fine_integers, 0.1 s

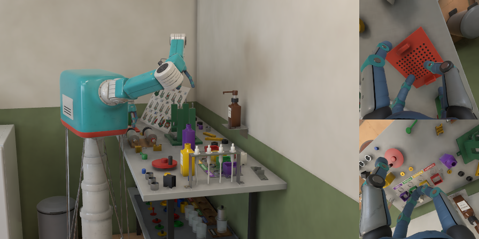R 307 -351 347, -1 0 -100, 100 -6 -1, 126, tips 0 -75 122, 4 0 122, 0 78 120, -5 0 123. L 326 303 40, 0 -1 -100, -100 2 0, 27, tips 0 20 123, 68 0 123, 0 -20 123, -68 0 123. Base. Camera -707 -2252 646, 46 86 -21, 88 -47 0
30667,-35133,34676,-22895,-21497,127,12610,0,-7526,12192,371,0,12200,0,7825,12016,-462,0,12278,32552,30314,3989,21916,-22350,74,2711,0,2018,12323,6790,0,12331,0,-2033,12336,-6791,0,12331,0,0,0

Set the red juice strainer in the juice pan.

30681,-35139,34666,-22896,-21495,129,12610,0,-7526,12190,-953,0,11385,0,7741,12031,1032,0,11352,32769,30396,2445,21914,-22361,74,2685,0,1945,12349,6880,0,12308,0,-2001,12324,-6880,0,12308,-7,0,0
